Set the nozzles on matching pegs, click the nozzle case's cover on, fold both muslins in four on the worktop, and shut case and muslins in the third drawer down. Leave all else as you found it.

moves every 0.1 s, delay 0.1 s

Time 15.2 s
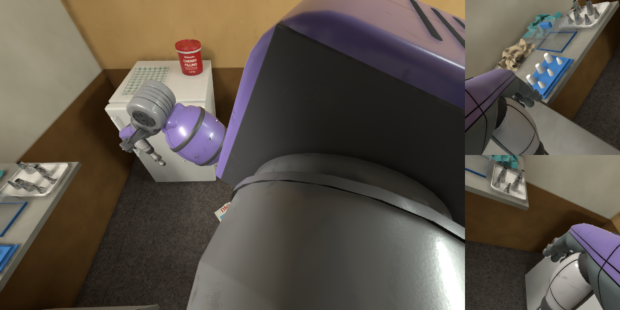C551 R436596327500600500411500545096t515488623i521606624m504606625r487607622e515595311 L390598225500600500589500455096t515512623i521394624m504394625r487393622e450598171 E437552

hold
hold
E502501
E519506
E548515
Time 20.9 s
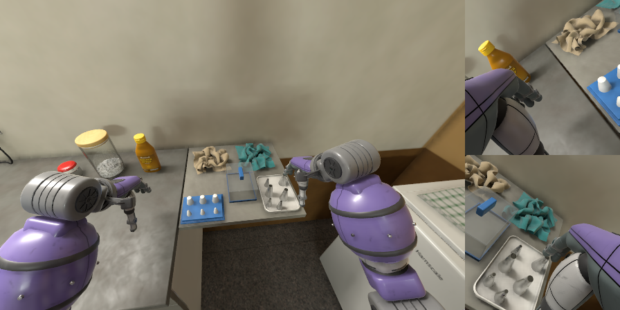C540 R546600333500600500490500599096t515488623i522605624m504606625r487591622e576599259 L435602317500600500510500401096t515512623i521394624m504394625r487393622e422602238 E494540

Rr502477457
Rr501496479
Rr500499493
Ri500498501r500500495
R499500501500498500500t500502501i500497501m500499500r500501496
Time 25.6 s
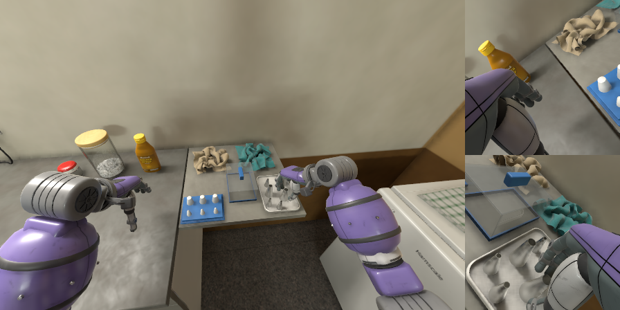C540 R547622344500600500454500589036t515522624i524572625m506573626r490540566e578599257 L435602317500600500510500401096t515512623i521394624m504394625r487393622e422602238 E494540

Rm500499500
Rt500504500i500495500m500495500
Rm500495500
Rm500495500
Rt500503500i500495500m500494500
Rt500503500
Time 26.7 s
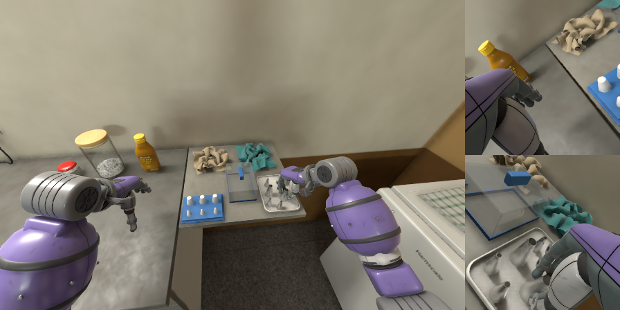C540 R547622344500600500454500589016t515528624i524561626m506559625r490540566e578599257 L435602317500600500510500401096t515512623i521394624m504394625r487393622e422602238 E494540

Rt500504499i499498499m500499499r500500499
Rt501508498i499497499m500498499r500500497
Rt501508498m500500499
Rt501506499m500498499r500500497
Rt500505499r500500497
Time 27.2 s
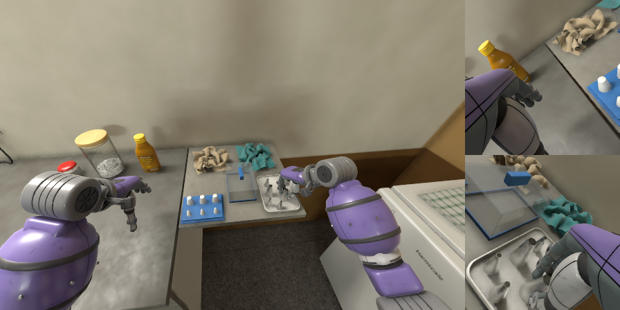C540 R547622344500600500454500589015t515529624i524560626m506559625r490540563e578599257 L435602317500600500510500401096t515512623i521394624m504394625r487393622e422602238 E494540

Ri500496499
Rr500501498
R500493500r500501498
R500482500t501506499
R498470499
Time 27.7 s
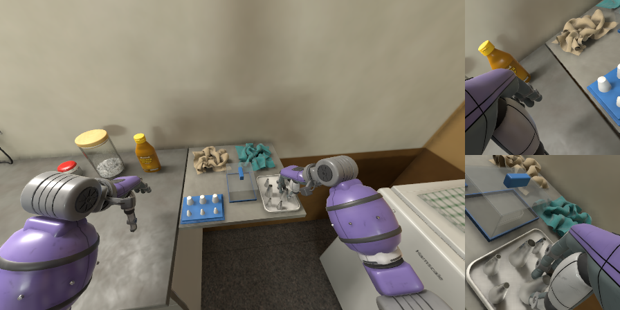C540 R547620344500600500455500589015t515529624i524560626m506558625r490541560e578599257 L435602317500600500510500401096t515512623i521394624m504394625r487393622e422602238 E494540

R495462498
R486464494
R474475488r500501499
R464484484m500497499
R458488483t501507499i499496499
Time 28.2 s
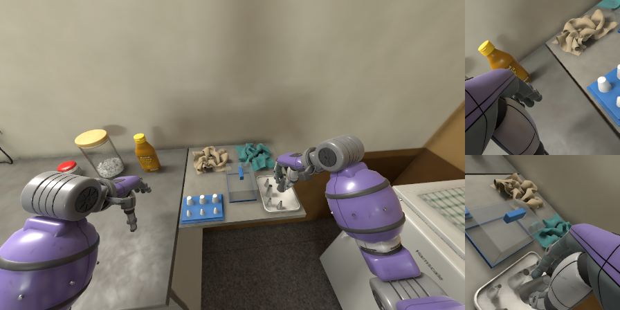C540 R536603339500600500455500589015t515529624i524560626m506558625r490542559e576597264 L435602317500600500510500401096t515512623i521394624m504394625r487393622e422602238 E494540

R455493487500497500500r500500499
R454496493500495500500t501507498e472503512
R453499497499494500500
R451500498499493500500
R451500498500493500500
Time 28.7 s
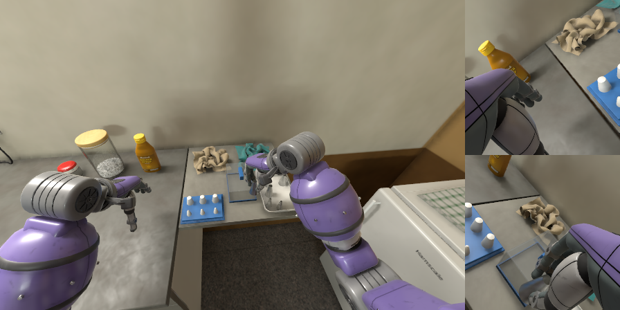C540 R514601335500600500448500586015t515530624i524560626m506558625r490542558e565598269 L435602317500600500510500401096t515512623i521394624m504394625r487393622e422602238 E494540

R452500498500493501500e483493516
R452499499500493501500e491488521
R454500499500493500500e495483524
R453502499500494501500e495481526
R452504500500494501500e492478526
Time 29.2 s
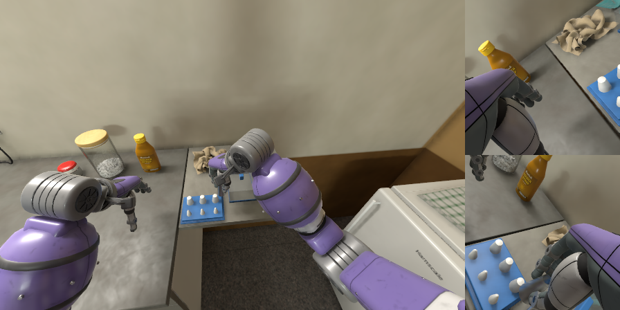C540 R486601335501600500437501578015t515530624i524560626m506558625r490542558e555591282 L435602317500600500510500401096t515512623i521394624m504394625r487393622e422602238 E494540

R453508502e483483520
R455511505e473491511
R462514505500499501500
R471511505
R484505503501500501500
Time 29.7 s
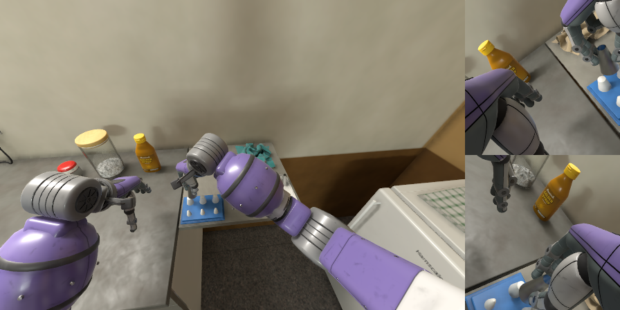C540 R464606336500600500434501575015t515530624i524560626m506558625r490542558e543585288 L435602317500600500510500401096t515512623i521394624m504394625r487393622e423602238 E494540

R494502501
hold
hold
R501501500
R501504500
R500508500
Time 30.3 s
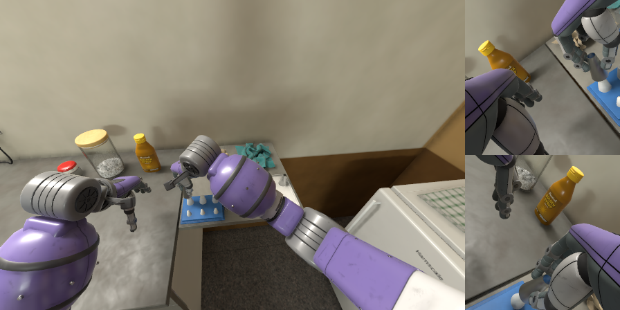C540 R462607337500600500434500575015t515530624i524560626m506558625r490542558e542586288 L435602317500600500510500401096t515512623i521394624m504394625r487393622e422602238 E494540

R500513500
R500516500
R500517500
R500517500
R501513500
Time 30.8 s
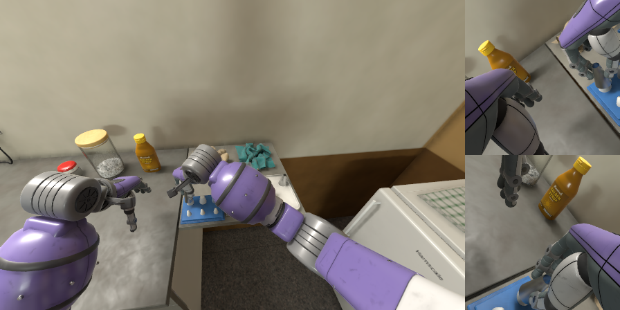C540 R462614337500600500434500575015t515530624i524560626m506558625r490542558e542588286 L435602317500600500510500401096t515512623i521394624m504394625r487393622e422602238 E494540

R500509500t501505499m500498499
R500505500t500502500i500499500m500499500
Rt500499500i500501500m500501500
Rt500499500i500502500m500502500
Rt500498500i500502500m500502500
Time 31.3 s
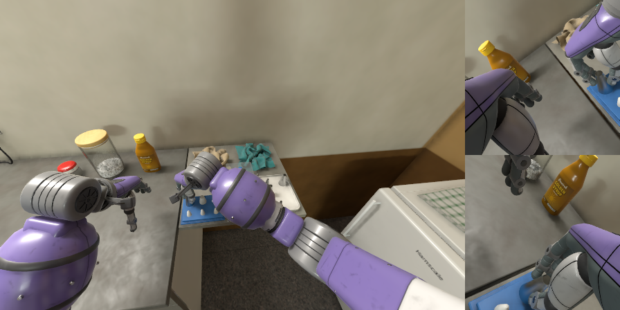C540 R463618337500600500434500575016t515529624i524561626m506559625r490542558e543589284 L435602317500600500510500401096t515512623i521394624m504394625r487393622e422602238 E494540

Rt500498500i500503500m500503500
Rt500495500i500507500m500507500r500500501
Ri500507500m500509500r500499504
Rt500498500i500505499r500499505
Rr500499505
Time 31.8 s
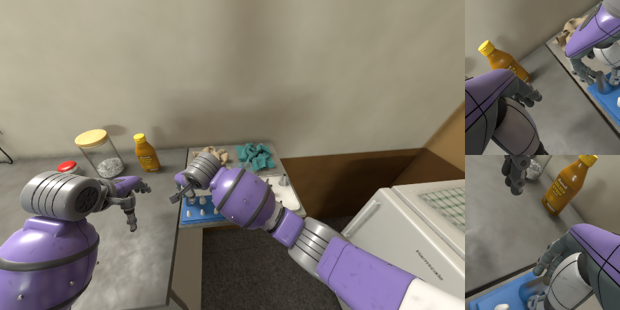C540 R463618337500600500434500575029t515524624i524568626m506567625r490541560e543589285 L435602317500600500510500401096t515512623i521394624m504394625r487393622e422602238 E494540

Rm500501500r500499504
Rr500499503
hold
Rr500500501
hold
R500497500
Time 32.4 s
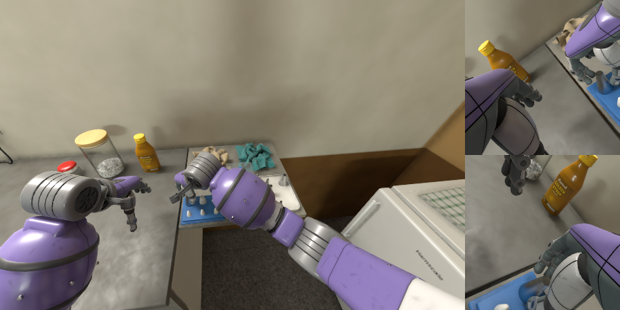C540 R463618337500600500434500575031t515524624i524569625m506569625r490540565e543589285 L435602317500600500510500401096t515512623i521394624m504394625r487393622e422602238 E494540

R501481500
R504465500
R517467498
R532481497t500499500i499501500m500501500
R542492496
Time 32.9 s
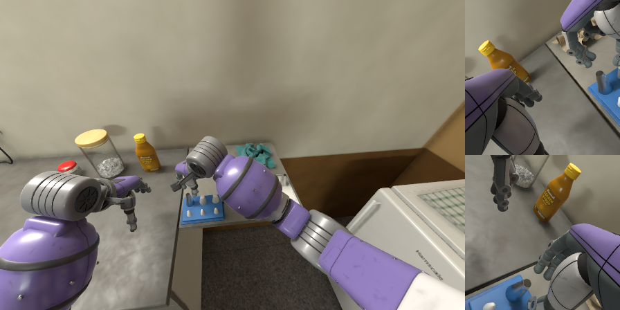C540 R470606336500600500434499575031t515524624i524570625m506570625r490540566e548587287 L435602317501600500510500401096t515512623i521394624m504394625r487393622e423602238 E494540

R547497496i500501500m500502500
R548499496t500499500i500501500m500501500
R548499497
R548499500
R548499504
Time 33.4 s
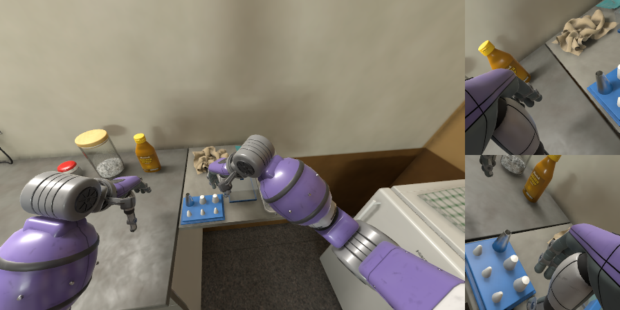C540 R493605334500600501434499575033t515523624i524571625m506571625r490540566e565589282 L435602317501600500510500401096t515512623i521394624m504394625r487393622e422602238 E494540

R549499507
R547500508e537489488
R548500509
R547502510
R543506516
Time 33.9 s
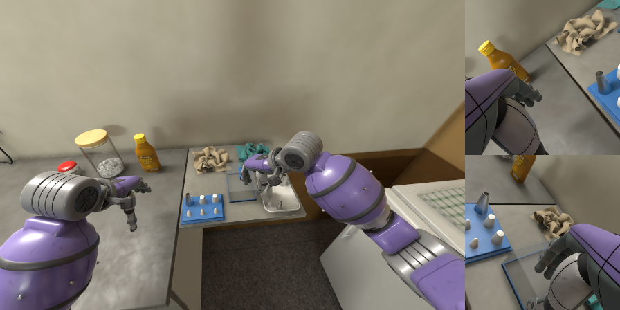C540 R519604338500600500434500575034t515523624i524571625m506571625r490540566e585584276 L435602317501600500510500401096t515512623i521394624m504394625r487393622e422602238 E494540

R537512523
R525522522
R516531517
R507529509
R502521503
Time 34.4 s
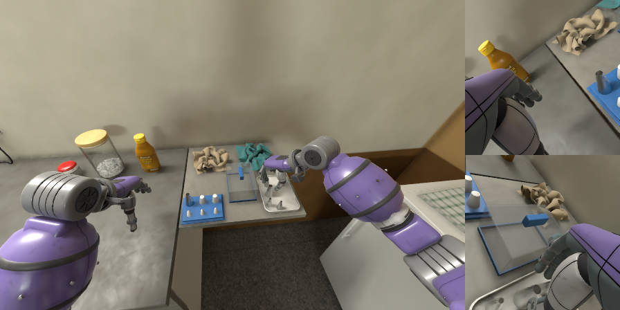C540 R534616348500600500434500575034t515523624i524571625m506571625r490540566e592583271 L435602317500600500510500401096t515512623i521394624m504394625r487393622e422602238 E494540

R500515500
R499512499
R499507500
R500504500
hold
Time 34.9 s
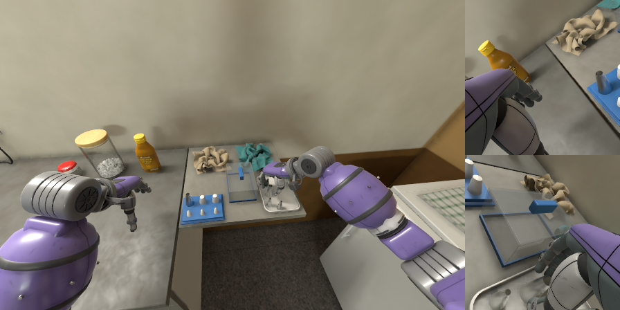C540 R534621348500600500434500575034t515523624i524571625m506571625r490540566e591584270 L435602317500600500510500401096t515512623i521394624m504394625r487393622e422602238 E494540

hold
Rt500503500i500498500m500497500
Rt500505500i500496500m500495500
Rt500505500m500495500
Rt500505500i500496500m500495500
Rt500504500i500496500m500495500
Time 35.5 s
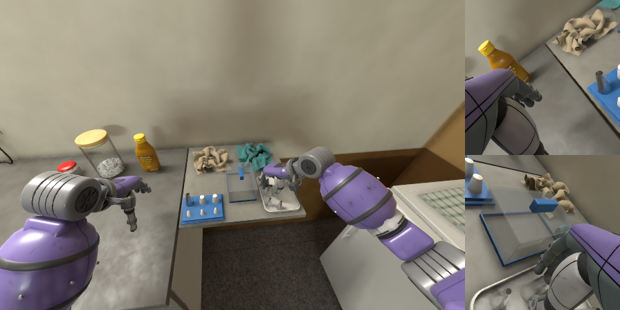C540 R534622348500600500434500575026t515527624i524568625m506567625r490540566e591584270 L435602317500600500510500401096t515512623i521394624m504394625r487393622e422602238 E494540

Rt500504500i500496500m500495500
Rt500504500i500496500m500495500
Rt500504500i500496500m500494500
Rt500499500i500495500m500500499
Rt500504499i500499500m500498499
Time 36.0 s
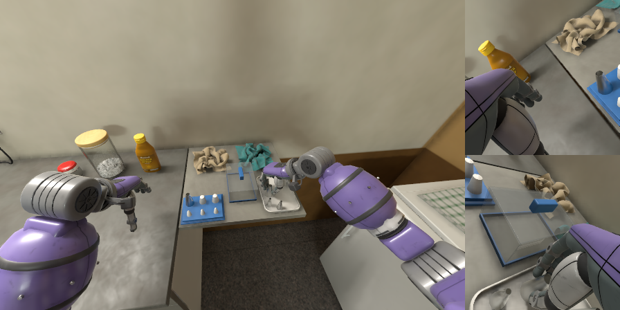C540 R534622348500600500434500575016t515530625i524562625m506560626r490540566e591584270 L435602317500600500510500401096t515512623i521394624m504394625r487393622e422602238 E494540

Rt501509497i499499499m500497498r500500498
Rr500500497
Rt501507498
Rt500505499i500497499r500500497
Rm500496499
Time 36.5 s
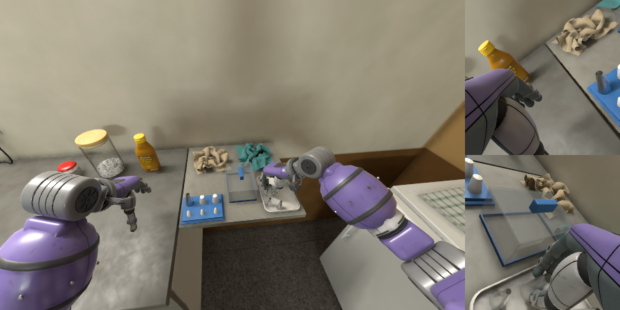C540 R534622348500600500434500575015t515532624i523563625m507561625r490540563e591584270 L435602317500600500510500401096t515512623i521394624m504394625r487393622e422602238 E494540

Rr500501498
hold
R500499500t500507499r500501498
R500494500
R500487500t500507498
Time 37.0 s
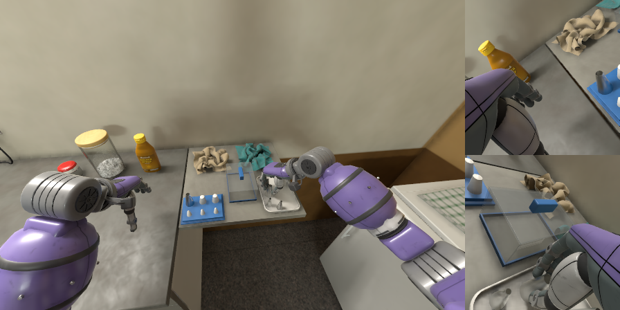C540 R534621348500600500434500575015t515531625i524562625m507561626r490541560e591584270 L435602317500600500510500401096t515512623i521394624m504394625r487393622e422602238 E494540

R500478501
R499471500t500507498m499496498
R497466495
R493466489r500501499
R486474479
